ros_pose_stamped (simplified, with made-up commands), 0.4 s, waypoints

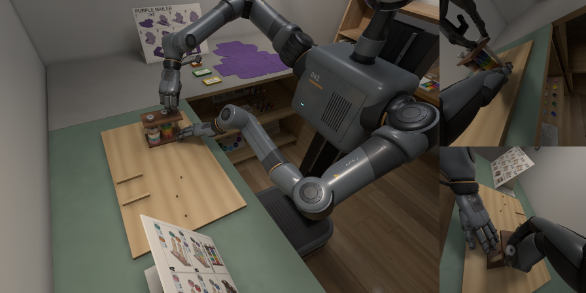R 521 -323 140, 1 0 -100, 58 81 0, 21, tips 16 25 124, 25 62 125, 6 62 125, -13 40 67. L 447 -219 6, 4 -4 -100, -70 71 -6, 28, tips 58 -103 74, 33 -143 96, 6 -153 101, -22 -144 97. Base. Camera 707 388 660, -34 -62 -71, -90 44 5
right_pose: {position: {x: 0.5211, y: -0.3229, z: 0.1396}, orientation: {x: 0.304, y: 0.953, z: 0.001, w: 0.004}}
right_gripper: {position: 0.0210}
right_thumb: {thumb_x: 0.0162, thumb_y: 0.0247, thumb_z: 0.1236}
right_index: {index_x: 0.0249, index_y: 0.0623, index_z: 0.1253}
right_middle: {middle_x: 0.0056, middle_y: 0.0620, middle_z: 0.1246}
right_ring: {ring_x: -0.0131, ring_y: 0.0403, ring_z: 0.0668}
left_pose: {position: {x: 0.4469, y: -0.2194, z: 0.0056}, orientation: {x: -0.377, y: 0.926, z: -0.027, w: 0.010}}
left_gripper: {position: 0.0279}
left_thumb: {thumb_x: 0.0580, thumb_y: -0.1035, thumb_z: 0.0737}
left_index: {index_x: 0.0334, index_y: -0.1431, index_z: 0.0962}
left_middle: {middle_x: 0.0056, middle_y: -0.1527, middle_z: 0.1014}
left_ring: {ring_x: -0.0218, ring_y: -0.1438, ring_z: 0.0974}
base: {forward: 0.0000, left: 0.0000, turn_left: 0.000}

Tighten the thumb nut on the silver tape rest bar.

right_pose: {position: {x: 0.5220, y: -0.3249, z: 0.1378}, orientation: {x: 0.429, y: 0.903, z: -0.001, w: 0.003}}
right_gripper: {position: 0.0023}
right_thumb: {thumb_x: 0.0186, thumb_y: 0.0419, thumb_z: 0.1190}
right_index: {index_x: 0.0238, index_y: 0.0515, index_z: 0.1223}
right_middle: {middle_x: 0.0056, middle_y: 0.0537, middle_z: 0.1217}
right_ring: {ring_x: -0.0131, ring_y: 0.0403, ring_z: 0.0648}
left_pose: {position: {x: 0.4456, y: -0.2165, z: -0.0047}, orientation: {x: -0.376, y: 0.927, z: 0.000, w: -0.001}}
left_gripper: {position: 0.0137}
left_thumb: {thumb_x: 0.0586, thumb_y: -0.1031, thumb_z: 0.0739}
left_index: {index_x: 0.0332, index_y: -0.1437, index_z: 0.0957}
left_middle: {middle_x: 0.0046, middle_y: -0.1372, middle_z: 0.1156}
left_ring: {ring_x: -0.0220, ring_y: -0.1436, ring_z: 0.0974}
base: {forward: 0.0002, left: 0.0000, turn_left: 0.001}
